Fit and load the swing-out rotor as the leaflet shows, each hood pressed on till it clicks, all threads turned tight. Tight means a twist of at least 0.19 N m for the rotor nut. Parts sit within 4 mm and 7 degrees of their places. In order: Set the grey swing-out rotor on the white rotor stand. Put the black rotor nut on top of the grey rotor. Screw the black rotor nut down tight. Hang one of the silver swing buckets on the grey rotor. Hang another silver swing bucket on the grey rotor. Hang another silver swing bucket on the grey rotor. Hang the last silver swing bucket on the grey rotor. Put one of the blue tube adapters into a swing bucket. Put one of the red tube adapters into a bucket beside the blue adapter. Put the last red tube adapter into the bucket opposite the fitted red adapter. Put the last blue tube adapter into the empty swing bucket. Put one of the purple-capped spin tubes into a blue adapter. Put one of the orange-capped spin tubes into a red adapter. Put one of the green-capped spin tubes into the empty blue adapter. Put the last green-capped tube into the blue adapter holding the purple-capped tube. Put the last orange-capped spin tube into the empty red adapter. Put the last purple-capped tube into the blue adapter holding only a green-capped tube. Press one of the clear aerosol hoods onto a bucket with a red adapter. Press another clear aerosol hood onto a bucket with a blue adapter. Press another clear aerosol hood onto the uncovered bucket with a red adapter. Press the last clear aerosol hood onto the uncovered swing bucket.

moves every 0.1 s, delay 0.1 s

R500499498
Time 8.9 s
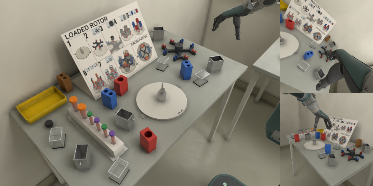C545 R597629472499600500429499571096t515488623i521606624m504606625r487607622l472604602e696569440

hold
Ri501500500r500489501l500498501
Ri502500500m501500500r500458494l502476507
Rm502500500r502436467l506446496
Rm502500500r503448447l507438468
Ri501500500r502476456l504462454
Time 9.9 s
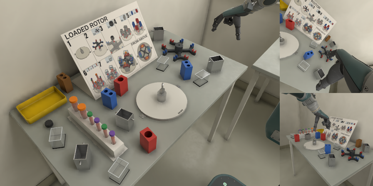C545 R597629472499600500429499571096t515488623i524605624m506606625r490540571l479539562e696569440

R502499504501501501500r500500498
R505497510501503502500r500500498
R509494517501505504500r500500498
R512494524501507505500e514522502
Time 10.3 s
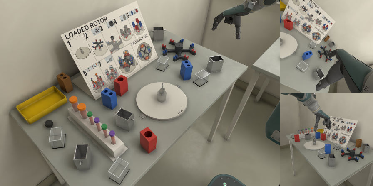C545 R598629474498600500430498572096t515488623i524605624m506606625r490540567l479539559e697571440

R516495530500509505500e515528503
R519498535500510506500e514533504
R520502538500510507500e513538505
R520506539499511506500e511542507
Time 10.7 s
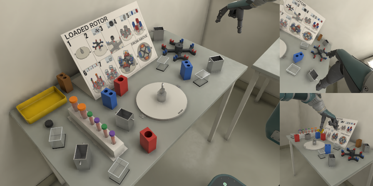C545 R604628487490599501440493580096t515488623i524605624m506606625r490540566l479539559e703581441

R517512539498510506500e505545510
R512518538497509505500e499547513
R506524535497508504500e493546516
R498528532496507503500e486546517
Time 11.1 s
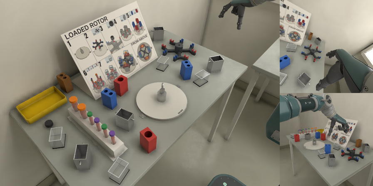C545 R611633504481598500453491588096t515488623i524605624m506606625r490540566l479539559e705600445

R488529528496504501500e478542520
R479530523496502499500e469536522
R469525518498500498500e464529522
R463522514499499496500e459523522
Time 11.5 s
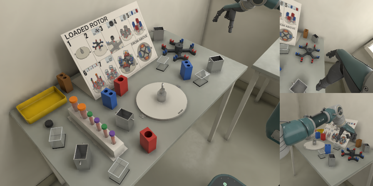C545 R605647518479598494459497591096t515488623i524605624m506606625r490540566l479539559e692622455

R459516510500498495500e456516521
R458510507501497494500e456508519
R459505505502496494500e457504516
R461500503503496494500e460500513
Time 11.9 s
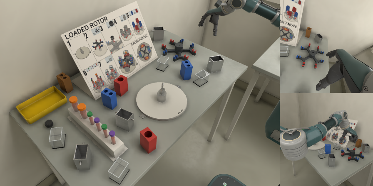C545 R590653522486599492456501590096t515488623i524605624m506606625r490540566l479539559e678626462

R465496501504497494500e463496511
R470493500504497494500e469493508
R475492499504497495500e473494506
R482493499504498496500e480495504
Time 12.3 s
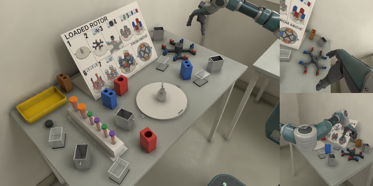C545 R575652524495600496451501587096t515488623i524605624m506606625r490540566l479539559e662624467

R488495499503499497500e487497502
R494496499e493497501
hold
R500499498
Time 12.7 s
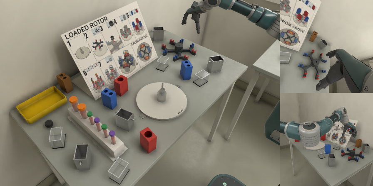C545 R569650524500600500449500586096t515488623i524605624m506606625r490540566l479539559e656622468

hold
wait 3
R500498497
hold
hold
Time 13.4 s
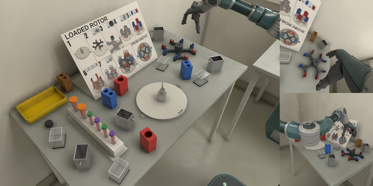C545 R569650524500600500449500586096t515488623i524605624m506606625r490540566l479539559e656622468

hold
R498498502t500504501i500493501m500496500
R495498508t500510501i500487501m500490500
R489500518t500511501i500486501m500488500
R485505526t500513500i500489500m500488500
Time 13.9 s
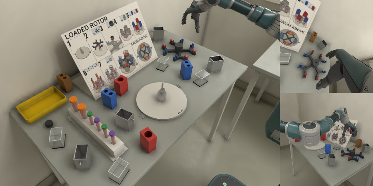C545 R568650525500600500449500586093t515492624i524598626m506602625r490540566l479539559e654622468

R484517528t500505500i500496500m500490500
R486530525t500506500i500497500m500495500
R490542518t500505500m500499500
R494549511t500515500i500494500m500496500r500501498l500501499
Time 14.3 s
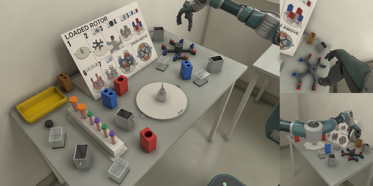C545 R562657537500600499449501586071t515503624i524588626m506589625r490540566l479539559e642623468

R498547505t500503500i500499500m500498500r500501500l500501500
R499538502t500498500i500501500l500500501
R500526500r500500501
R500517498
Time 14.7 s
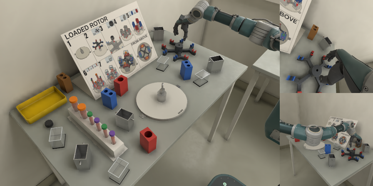C545 R560676541500600500449500586062t515510624i524586626m506587625r490541566l479539559e638631467

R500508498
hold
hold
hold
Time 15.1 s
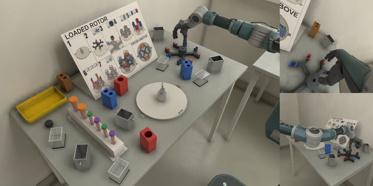C545 R560681541500600500449500586065t515507624i524587626m506587625r490540566l479539560e637633466

hold
R501498496500499500500
R502497494500496500500e505497502
R503497490500490500500
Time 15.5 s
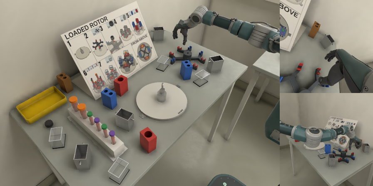C545 R560680540500600500448500585065t515507624i524587626m506587625r490540566l479539560e639632466

R504497486500485500500
R504498485500485500500
R503499486500487500500
R502501491500492500500
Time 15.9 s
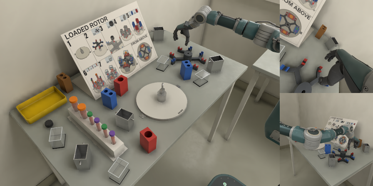C545 R562680536500600500434500575065t515507624i524587626m506587625r490540566l479539560e644633467

R501503495500496500500
R501502497
hold
R500499498
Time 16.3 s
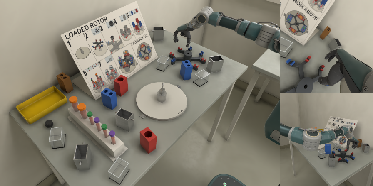C545 R562681534500600500428500570065t515507624i524587626m506587625r490540566l479539560e646634467

hold
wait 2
R501493496
R503487491
R510486479
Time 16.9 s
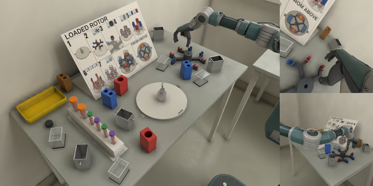C545 R562680533500600500428500570065t515507624i524587626m506587625r490540566l479539560e647633467

R515491467
R517498464
R514505467
R508510478
